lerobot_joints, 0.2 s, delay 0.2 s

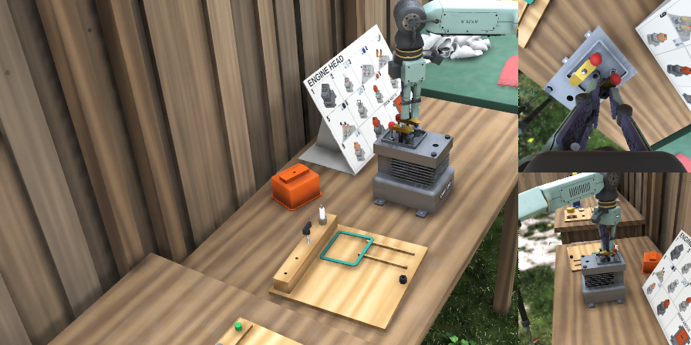R joints 55 117 -75 105 -60 96 166, 664 34 238, 0 0 -100, 94 -35 0, 14. Torso joints 618. Base. Camera -440 1065 1088, 73 -39 -56, -53 -84 -11
{"j1.pos": 55.3, "j2.pos": 117.0, "j3.pos": -74.8, "j4.pos": 105.2, "j5.pos": -60.2, "j6.pos": 96.0, "j7.pos": 165.6, "grip.pos": 12, "t1.pos": 617.8, "forward.pos": 0.0, "left.pos": 0.0, "turn_left.pos": 0.0}

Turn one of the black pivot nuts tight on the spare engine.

{"j1.pos": 55.5, "j2.pos": 117.0, "j3.pos": -74.7, "j4.pos": 105.5, "j5.pos": -60.1, "j6.pos": 95.9, "j7.pos": 166.0, "grip.pos": 24, "t1.pos": 617.8, "forward.pos": -0.1, "left.pos": -0.1, "turn_left.pos": 0.0}
